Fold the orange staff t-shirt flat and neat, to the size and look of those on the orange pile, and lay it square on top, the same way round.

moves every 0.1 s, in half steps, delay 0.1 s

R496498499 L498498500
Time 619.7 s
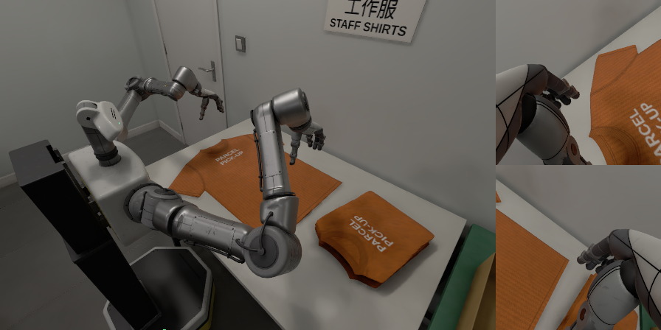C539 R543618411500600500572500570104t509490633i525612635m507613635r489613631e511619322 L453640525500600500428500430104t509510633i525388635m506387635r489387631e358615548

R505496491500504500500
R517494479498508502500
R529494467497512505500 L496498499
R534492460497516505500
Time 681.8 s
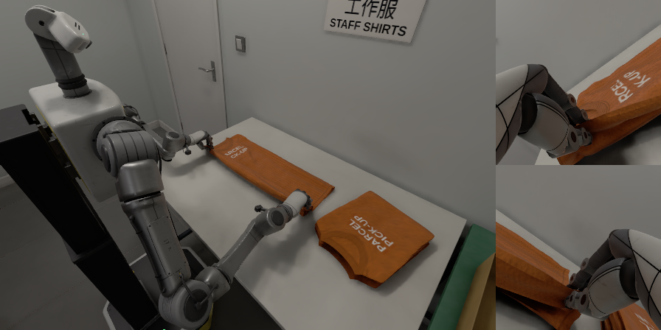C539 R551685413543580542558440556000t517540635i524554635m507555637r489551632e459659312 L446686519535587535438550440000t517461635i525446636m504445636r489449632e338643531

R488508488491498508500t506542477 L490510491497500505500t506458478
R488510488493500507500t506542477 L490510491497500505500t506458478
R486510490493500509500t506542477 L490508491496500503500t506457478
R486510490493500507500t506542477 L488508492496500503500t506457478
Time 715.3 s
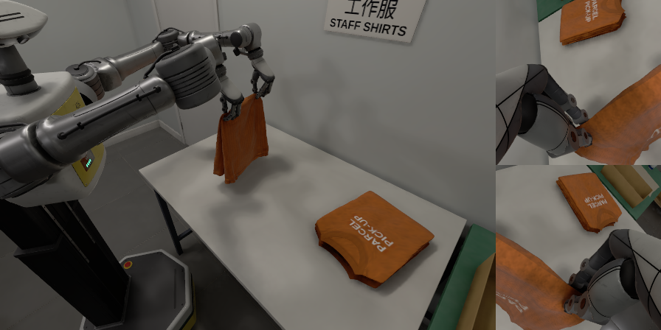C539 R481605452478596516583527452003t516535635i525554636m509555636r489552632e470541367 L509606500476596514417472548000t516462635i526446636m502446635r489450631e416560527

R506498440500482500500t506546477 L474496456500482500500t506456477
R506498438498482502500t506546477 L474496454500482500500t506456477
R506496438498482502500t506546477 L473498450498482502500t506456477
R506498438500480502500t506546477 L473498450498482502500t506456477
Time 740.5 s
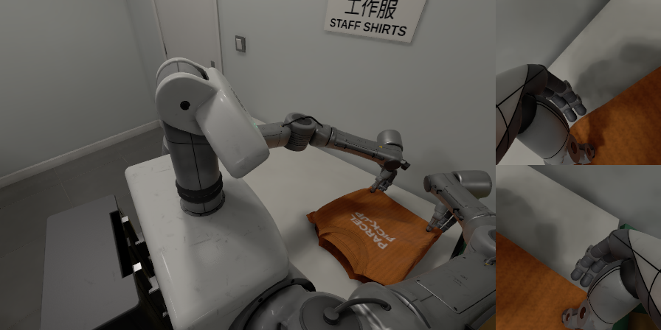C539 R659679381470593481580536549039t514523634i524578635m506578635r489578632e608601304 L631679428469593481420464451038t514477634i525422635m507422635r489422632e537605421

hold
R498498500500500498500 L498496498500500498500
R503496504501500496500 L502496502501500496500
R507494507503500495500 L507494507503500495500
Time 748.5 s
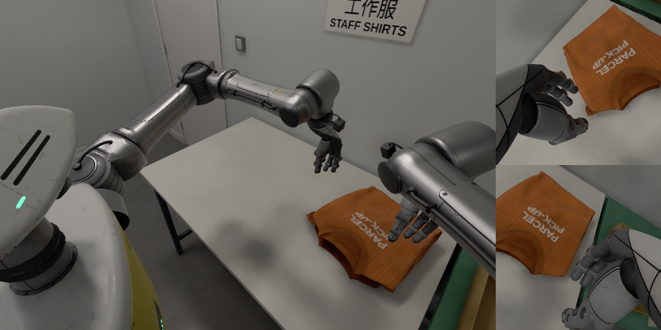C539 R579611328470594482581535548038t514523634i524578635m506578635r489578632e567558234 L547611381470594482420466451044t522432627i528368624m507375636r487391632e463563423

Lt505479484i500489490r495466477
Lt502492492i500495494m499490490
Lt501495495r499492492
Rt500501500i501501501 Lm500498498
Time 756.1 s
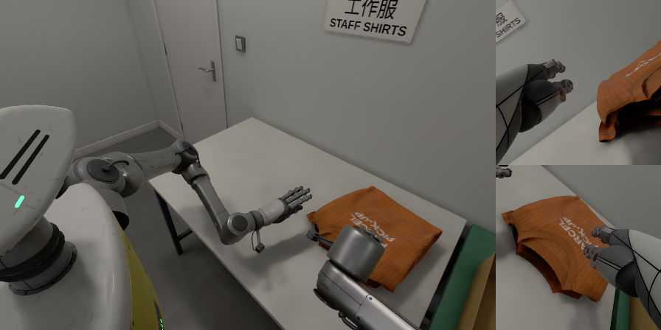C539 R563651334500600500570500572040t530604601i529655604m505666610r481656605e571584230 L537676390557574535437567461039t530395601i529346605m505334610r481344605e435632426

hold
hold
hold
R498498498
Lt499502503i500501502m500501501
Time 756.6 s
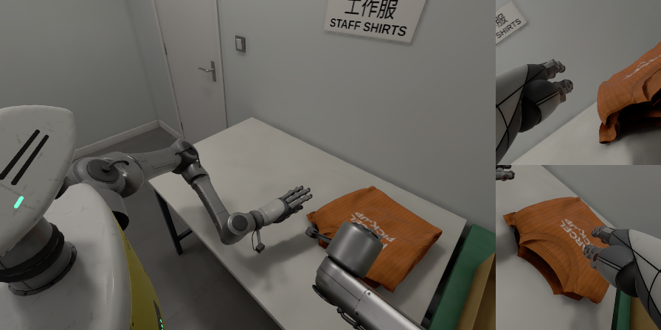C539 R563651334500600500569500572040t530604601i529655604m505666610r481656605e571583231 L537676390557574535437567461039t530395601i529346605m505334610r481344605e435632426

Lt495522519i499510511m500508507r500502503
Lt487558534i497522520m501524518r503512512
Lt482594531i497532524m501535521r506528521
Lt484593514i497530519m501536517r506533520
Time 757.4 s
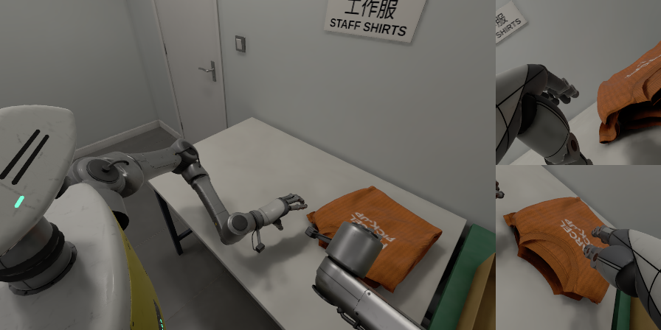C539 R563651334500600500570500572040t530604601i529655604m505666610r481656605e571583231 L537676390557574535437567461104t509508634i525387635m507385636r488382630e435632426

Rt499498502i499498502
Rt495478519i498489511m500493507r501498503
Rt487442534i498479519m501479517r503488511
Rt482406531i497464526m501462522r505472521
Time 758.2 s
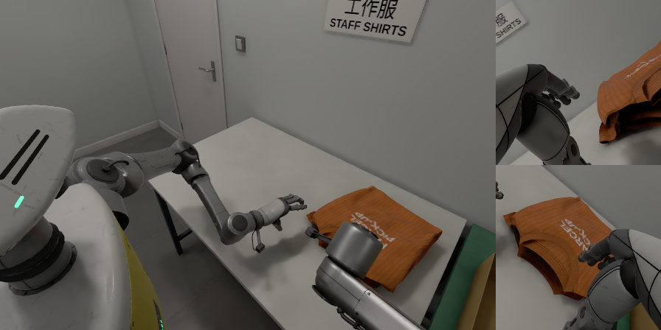C539 R563651334500600500570500572103t510496634i525614634m507617635r488619630e571583231 L537676390557574535437567461104t509510633i525388635m506387636r488387631e435632426

hold
Rt501506501i500498500m500496500r500496500 L502498498502500498500t501494501i500503501m500504500r500504500
Rt502510501i500495500m500493500r500493500 L504498499t501491501i500506501m500507500r500508500
Rt502512501i500493500m500490500r500490500 L506500499504500497500t502488500i500509500m500510499r500510500
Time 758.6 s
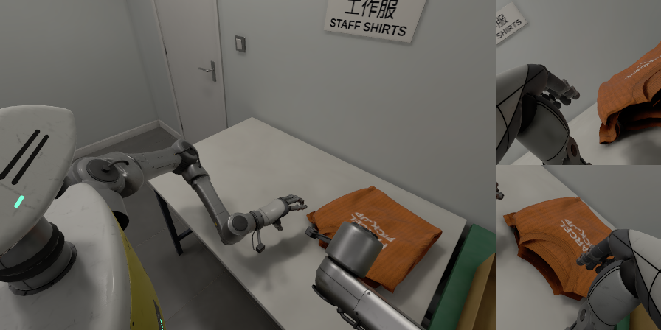C539 R563651334500600500570500572100t509493634i525608636m507611635r489612631e571583231 L537676390558574535437567461102t509507634i525389635m506389636r488389631e436632426

Rt502510500i500495499m500489500r500489500 L508500499503500495500t502489500i500509500m500511500r500511500
Rt502509500m500489500r500489500 L508500499503500495500t502490500i500509499m500511500r500511500
Rt502510500i500496499m500489500r500489500 L508500499503500495500t502490500i500509499m500511500r500511500
Rt502510500i500493499m500489500r500489500 L510500498503500495500t502489500i500510500m500511500r500511500
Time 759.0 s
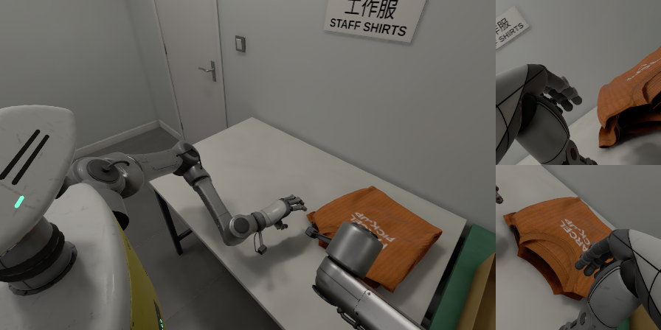C539 R563651334500600500570500572077t511506634i524600636m506598635r489598631e571583231 L539677391559572537439570463075t511494634i525402636m506402635r488403631e437633425

Rt501508500i500490500m500490500r500494500 L512502498503500493500t502489500i500510500m500511500r500511500
Rt500502500i500490500m500495500r500495500 L512500500503500493500t501491500i500511500m500511500r500510500
Rt500502500i500495500m500496500r500496500 L510500500503500495500t500498500i500505500m500505500r500505500
Ri500496500 L510500498503500495500t500498500i500505500m500504500r500504500
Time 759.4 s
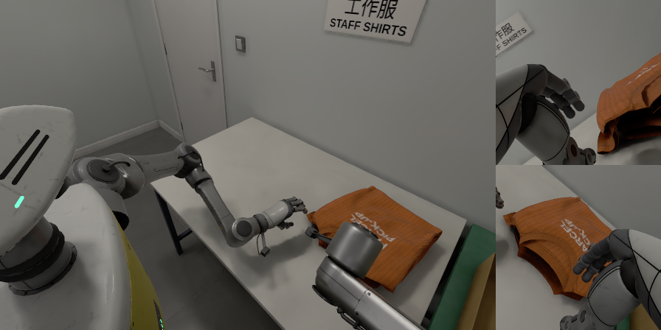C539 R563651334500600500570500572058t513514634i524589636m506587635r489589631e571583231 L542677391562568538442573464050t513481634i525415635m506416635r489416631e438635424

Rt500503500 L508500499503500495500t500499500i500502500
Rt501514498i500492499m500495499 L508500501503500495500t501485498i500509499m500505499e511500496
Rt500500499i500499500m500500499 L508500501503500495500t500499500i500502500m500501500e512498498
Rt500498500m500501500 L506500499501500496500t500492499i500505499m500503499
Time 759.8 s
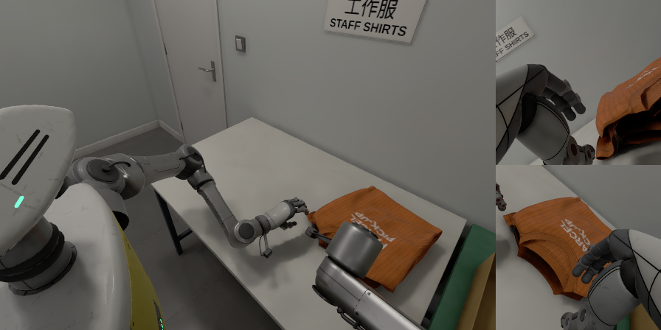C539 R563651334500600500570500572045t514522634i524583635m506583635r489586631e571583231 L544677391564565540444576466038t514475633i525421635m506420635r489418631e440636423

Rt499493501 L504502497t499506501i500497501m500499501
L506502499502500498500
L507504503
L509506505502500498500i500499500
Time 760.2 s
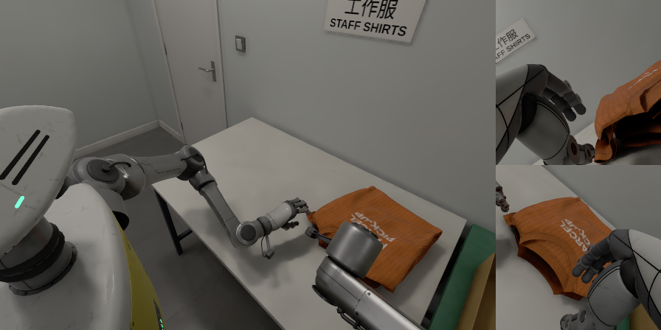C539 R563651334500600500570500572054t513516634i524586636m506586635r489586631e571583231 L546678391566564540446577467042t514478634i525419636m506419636r489418631e441636422

L509506505501500496500
L511506504501500496500
L511508504503500495500
L513510506
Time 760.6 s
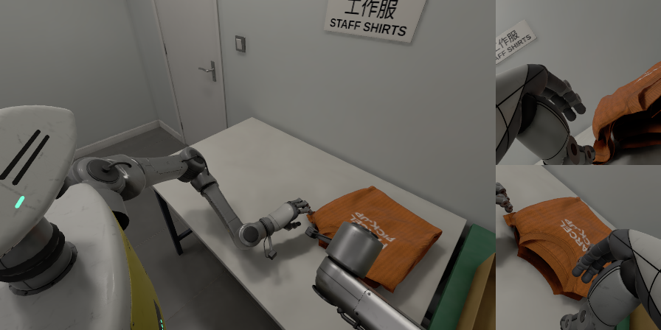C539 R563651334500600500570500572054t513516634i524586636m506586635r489586631e571583231 L548679392567562541447579468044t514479634i525419636m506419636r489418631e442638421

L513510506502500498500
L515510506501500496500
L513508506503500495500
L511508506
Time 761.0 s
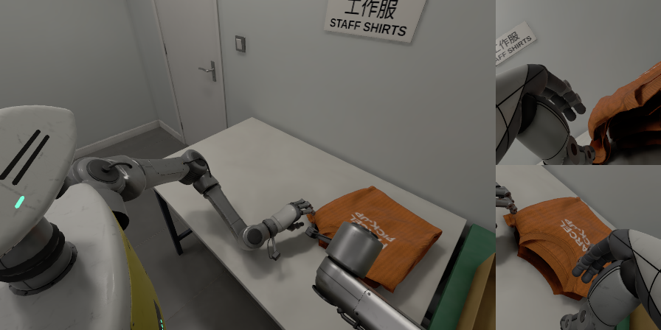C539 R563651334500600500570500572054t513516634i524586636m506586635r489586631e571583231 L552682394569559542449580469044t514479634i525419636m506419636r489418631e444639419

L511506504502500498500
L509506503502500498500e513500496
L507504503502500498500
hold
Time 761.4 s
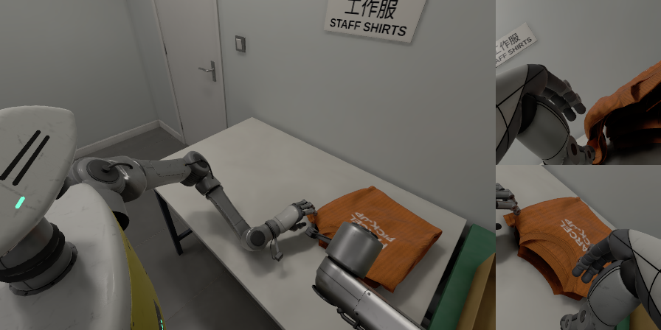C539 R563651334500600500570500572054t513516634i524586636m506586635r489586631e571583231 L554683395570558543451582470044t514479634i525419636m506419636r489418631e446640418

hold
hold
L504498501
L511498506
L516498509
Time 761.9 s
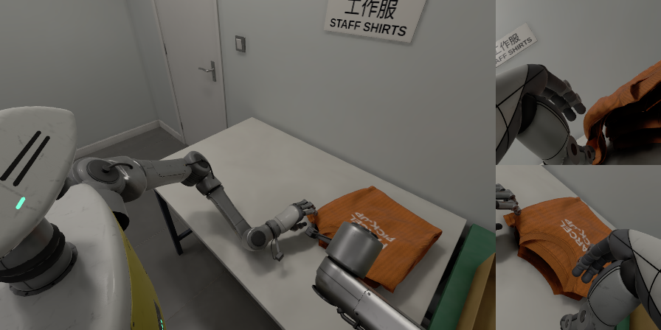C539 R563651334500600500570500572054t513516634i524586636m506586635r489586631e571583231 L555684395570557543451582470044t514479634i525419636m506419636r489418631e447640418

L518498509
L520498511
L522496510
L520496511500502498500
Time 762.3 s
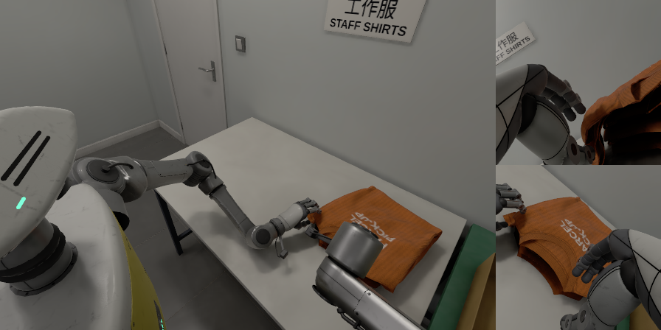C539 R563651334500600500570500572054t513516634i524586636m506586635r489586631e571583231 L559684397570557543451582470044t514479634i525419636m506419636r489418631e448640417

L518496511e516492497
L516498509e516492497
L514498508
L507498503
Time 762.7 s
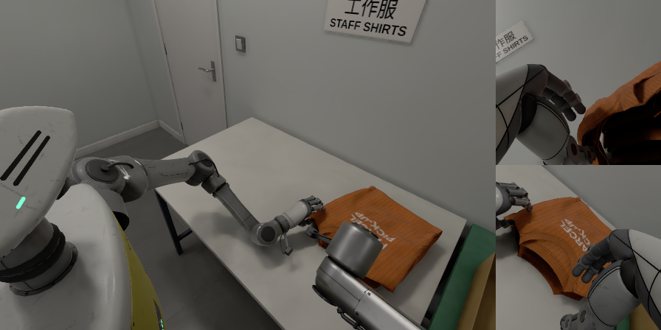C539 R563651334500600500570500572054t513516634i524586636m506586635r489586631e571583231 L563684400570557543451582471044t514479634i525419636m506419636r489418631e451638417

hold
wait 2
Lt500498500i500502500m500503500r500502500
Lt501495500i500506500m500506500r500505500
Lt501495500
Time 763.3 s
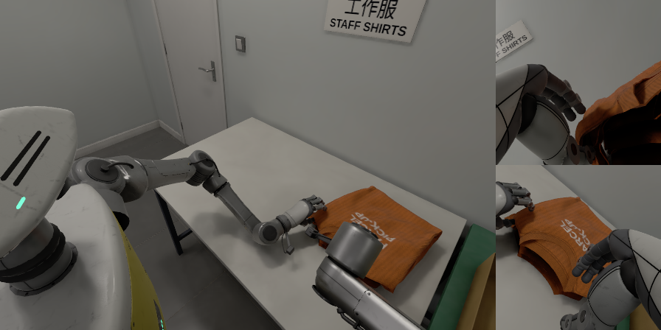C539 R563651334500600500570500572054t513516634i524586636m506586635r489586631e571583231 L564683400570557543451582471043t514479634i525419636m506420636r489419631e452638417

Lt501495500i500506500m500506499r500505500
Lt501496500i500506500m500506499r500505500
Lt501496500i500506500m500506500r500505500
Lt501496500i500506500m501505500r500505500
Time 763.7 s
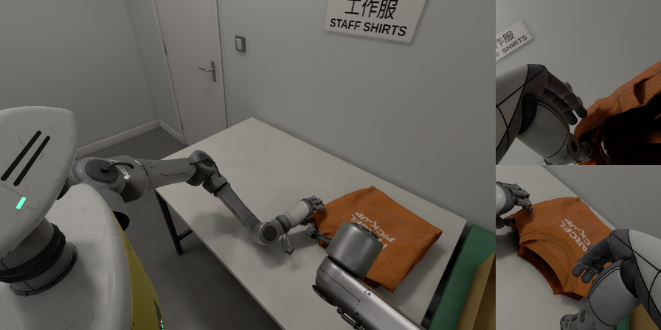C539 R563651334500600500570500572054t513516634i524586636m506586635r489586631e571583231 L564684400570557543451582471030t515473634i525427636m506428635r489425631e452638417

Lt501496500i500506500m501505500r500505500
Lt501496500i500506500m500505500r500505500
Lt501496500i500506500m500505500r500505500
Lt501496500i500506500m500505500r500505500
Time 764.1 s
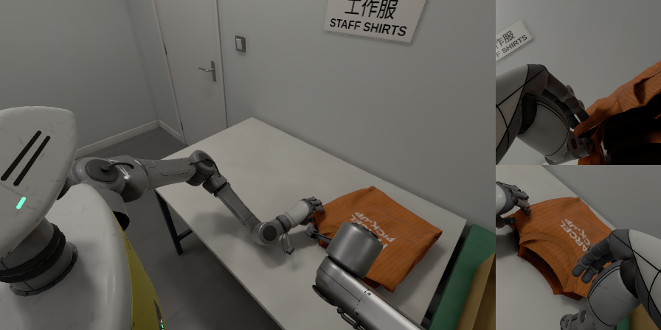C539 R563651334500600500570500572054t513516634i524586636m506586635r489586631e571583231 L564684400570557543451582471018t515469634i525434636m507434635r489431631e452638417

Lt501496500i500506500m500505500r500505500
Lt501496500i500507500m500505500r500505500
Lt501496500i500507499m500505500r500505500
Lt501496500i500508499m500505500r500505500
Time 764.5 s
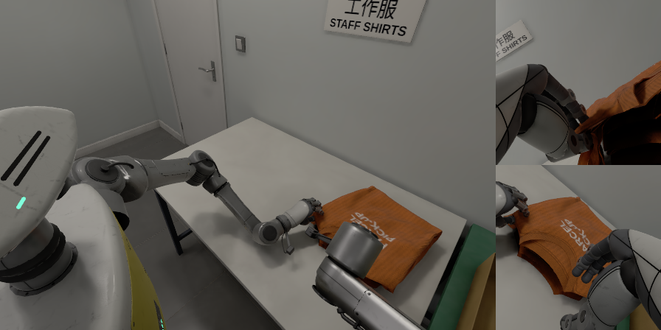C539 R563651334500600500570500572054t513516634i524586636m506586635r489586631e571583231 L564684400570557543451582471007t516464634i525441636m507440636r489438631e452638417

Lt501495500m500506500r500505500
Lt501495500m500506500r500505500
Lt501494500r500505500
Lt501497499i499502499m500503498r500505500
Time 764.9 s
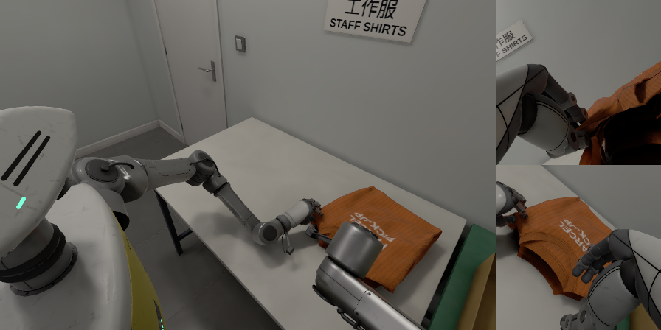C539 R563651334500600500570500572054t513516634i524586636m506586635r489586631e571583231 L564684400570557543451582471001t516462635i526445636m507445637r489444631e452638417

Lt502481494i497511496m499507496
Lt504467485i494519491m498512493
Lt506457478i493525488m498515492
Lt506458478
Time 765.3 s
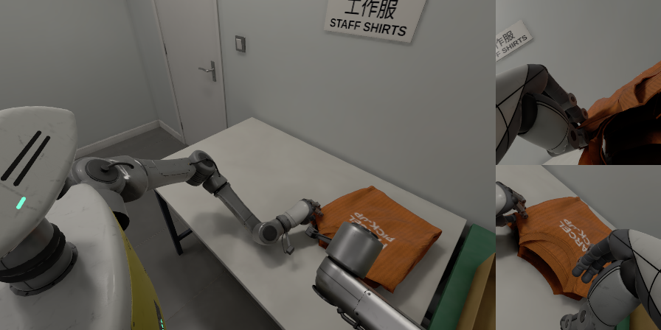C539 R563651334500600500570500572054t513516634i524586636m506586635r489586631e571583231 L564684400570557543451582471000t517461635i526446636m506446636r489448631e452638417

Lt505460478
Lt505460479i492524488
Lt505460478
Lt505460478
Lt505460478i492525487
Lt505460478
Lt505460478
Lt505460478
Lt505460478
Lt505460478
Lt505460478
Lt505460478
Lt505460478
Lt505460478
Lt505460478
Lt505460478
Lt505460478
Lt505460478
Lt505460478
Lt505460478
Lt505460478
L500490500498500502500t505460478
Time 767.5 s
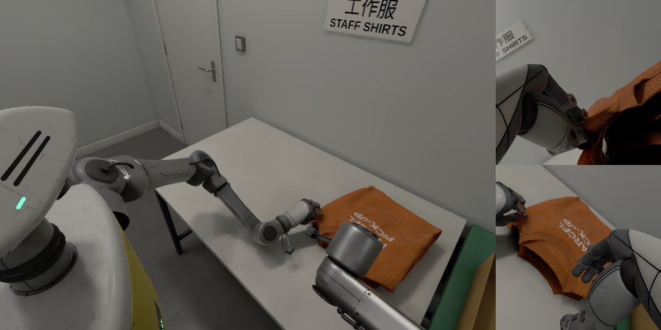C539 R563651334500600500570500572054t513516634i524586636m506586635r489586631e571583231 L564684400570557543451582471000t517458634i526446636m507448636r489449631e452638417

L502482502497500505500t505460478
L505474503497500507500t505460478
L504472501495500507500t505460478
L504468501495498507500t505460478
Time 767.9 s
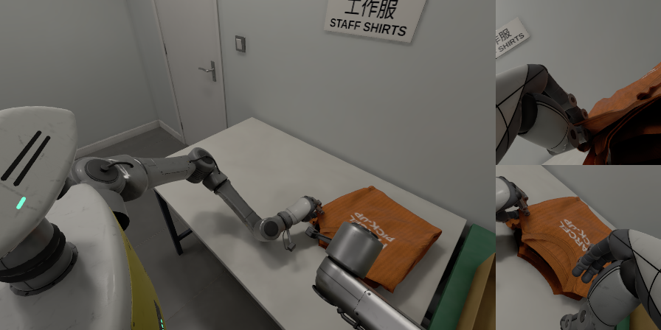C539 R563651334500600500570500572054t513516634i524586636m506586635r489586631e571583231 L565680401568560541448580469000t517458634i526446636m507448636r489449631e451636418

L506466501495498509500t505460478e508472511
L507462503495500509500t505460478
L507464503495500509500t505460478
L507466503495500509500t505460478
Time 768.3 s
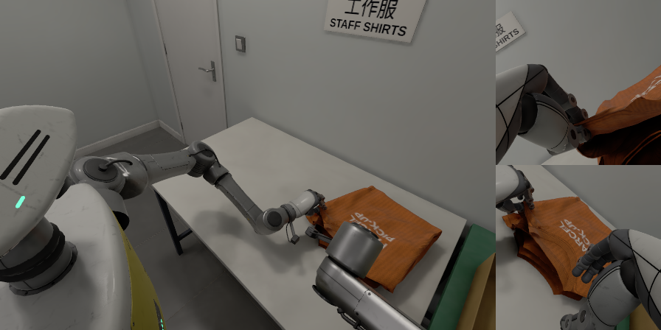C539 R563651334500600500570500572054t513516634i524586636m506586635r489586631e571583231 L566674401564566539444575466000t517458634i526446636m507448636r489449631e452631420

L507468503495500507500t505460478
L505474503495500507500t505460478
L502478500497500505500t505460478
L500486500t505460478
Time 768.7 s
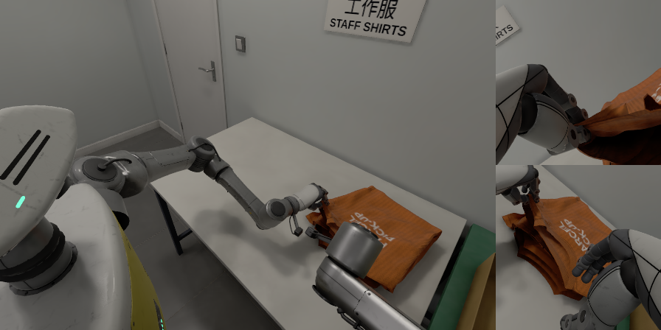C539 R563651334500600500570500572054t513516634i524586636m506586635r489586631e571583231 L568668402561570537440571463000t517457634i526446636m507448636r489449631e452627422

Lt505460478
Lt505460478
Lt505460478
L498498498t505460478
Lt505460478
Lt505460478
Lt505460478
Lt505460478
Lt505460478
L500492500498500502500t505460478
L503482504t505460478e509480505
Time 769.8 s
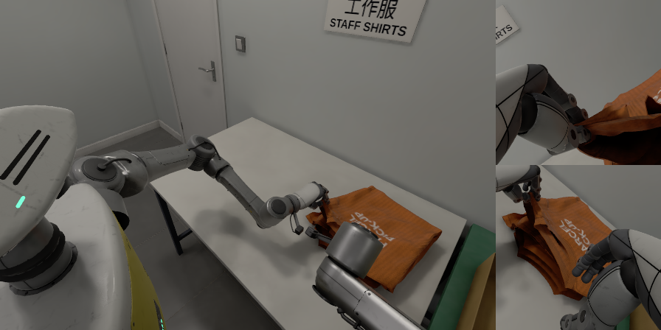C539 R563651334500600500570500572054t513516634i524586636m506586635r489586631e571583231 L568667402560571537440571463000t517457634i526446636m507448636r489449631e452626423

L505470505497500505500t505460478e509474507
L505464507497500507500t505460478e507474507
L508460509497500507500t505460478e507472507
L510456510497500507500t505460478e510466509
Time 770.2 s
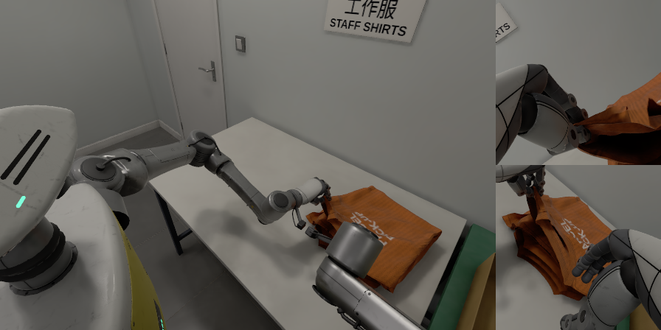C539 R563651334500600500570500572054t513516634i524586636m506586635r489586631e571583231 L569663403558573535437568462000t517457634i526446636m507448636r489449631e453621424

L513452514495500507500t505460478e510462509
L515450514493500509500t505460478e510460509
L517448515493500509500t505460478e511458506
L519446519495500509500t505460478e511456506
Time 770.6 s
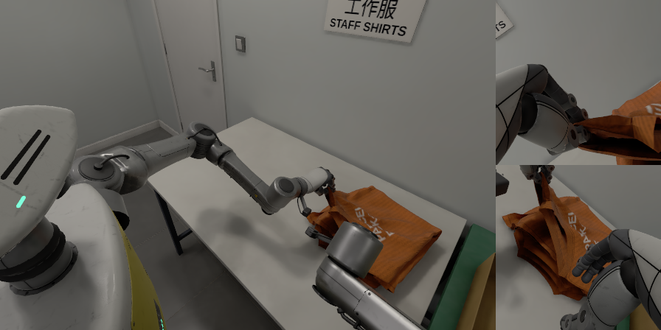C539 R563651334500600500570500572054t513516634i524586636m506586635r489586631e571583231 L572654406554578533434563459000t517457634i526445636m507448636r489449631e455614426

L522446523495500509500t505460478e515454504
L524446522493500509500t505460478e518454501
R495498509 L526446524493498509500t505460478e520452499
R491500528 L527446528494500511500t505460478
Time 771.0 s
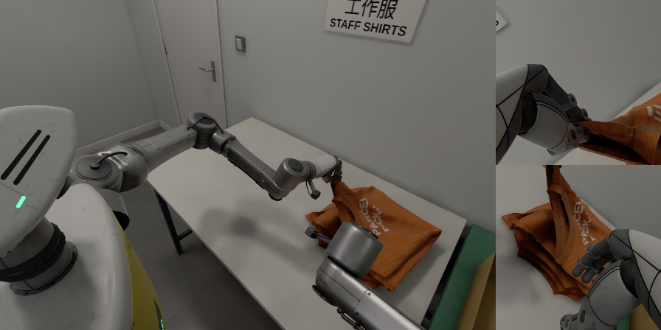C539 R563651334500600500570500572054t513516634i524586636m506586635r489586631e571583231 L576644410549582530430557457000t517457634i526445636m507448636r489449631e457604427

R484500547 L529448529494500511500t505460478
R480502558e505506564 L532450531493500509500t505460478
R479504565e502506571 L531452529495500509500t505460478
R477506569e499510577 L531454529495500509500t505460478
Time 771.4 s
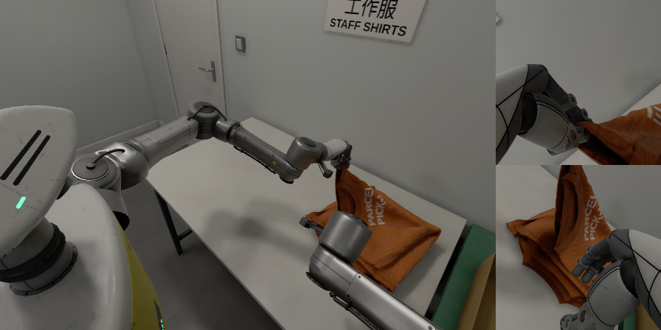C539 R561651343500600500570500572054t513516634i524586636m506586635r489586631e572584241 L583634416542587526426549454000t517457634i526445636m507448636r489449631e460595427

R478504573 L531456527495500509500t505460478
R478506575502502500500 L531460527495500507500t505460478
R477512577 L531466525495500507500t505460478
R479512579e484516582 L528468524497500505500t505460478
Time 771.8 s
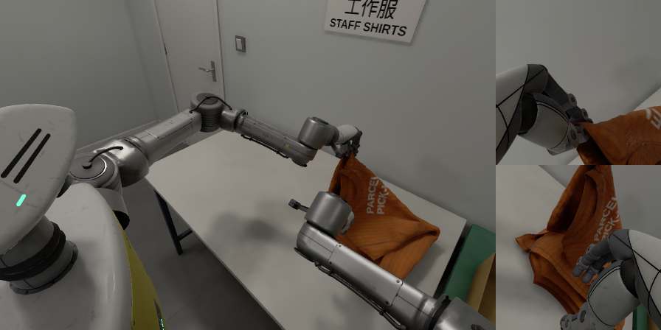C539 R556653358500600500570500572054t513516634i524586636m506586635r489586631e571586257 L589626422536591522423542453000t517457634i526445636m507448636r489449631e465587425

R481514576 L526470522497500505500t505460478
R482516574 L521474519497500505500t505460478
R484518572500502500500 L516480513499500504500t505460479
R487520569 Lt505460479
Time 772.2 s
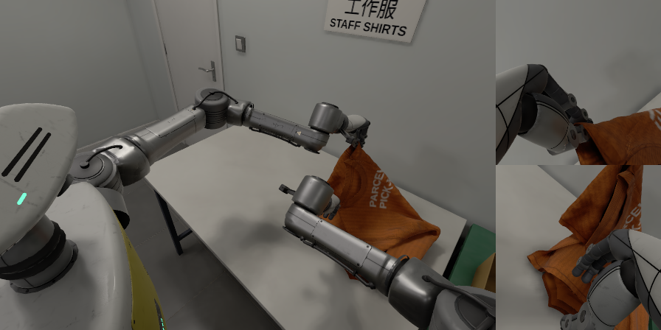C539 R553657374500600500570500571054t513516634i524586636m506586635r489586631e567590273 L595621427532593519421538452000t517457634i526445636m507448636r489449631e470582421

R489522567e471520566 Lt505461479
R492526560e471524558 Lt505461479
R495526556502502498500e471524554 Lt505461478
R498528549e471526545 Lt505461479e507498495
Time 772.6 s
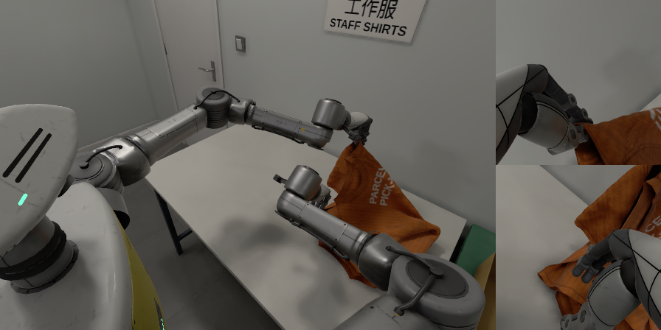C539 R550661388499600499571501571054t513516634i524586636m506586635r489586631e561593286 L596620428532593519421537452000t517457634i526445636m507447636r489449631e471582421

R499528543e473526541 Lt505461479
R502528538e474526537 Lt505461479
R503530532502502500500e475528533 Lt505461479
R505528528e476526528 L500496498t505461479
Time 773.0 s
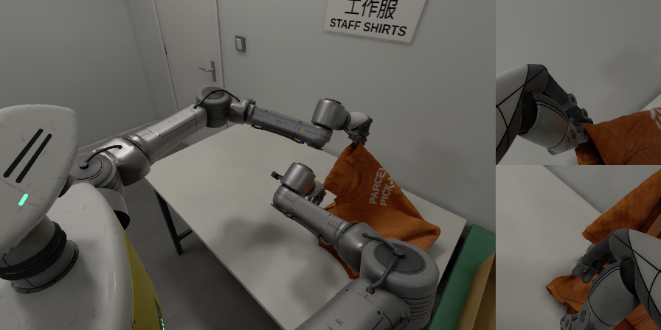C539 R550668398500600499571501570054t513516634i524586636m506586635r489586631e555598295 L596620428532593519421537452000t517457634i526445636m507447636r489449631e471581421

R506526523 Lt505461479
R507524519 Lt505461479
R506522513 Lt505461479
R506520511 Lt505461479
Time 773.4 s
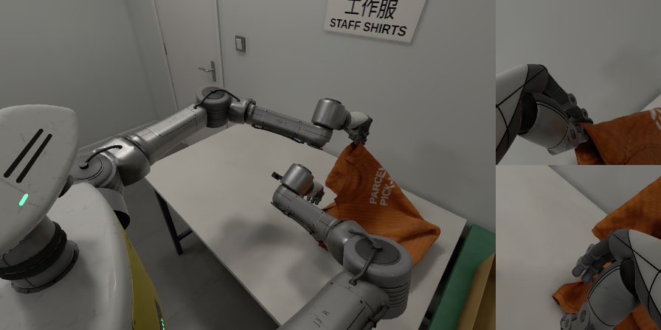C539 R552674404500600499572501569054t513516634i524586636m506586635r489586631e551602300 L596620428532593519421537452000t517457634i526445636m507447636r489449631e471581420

R505516507 Lt505461479
Lt505461479
Lt505461479
Lt505461479
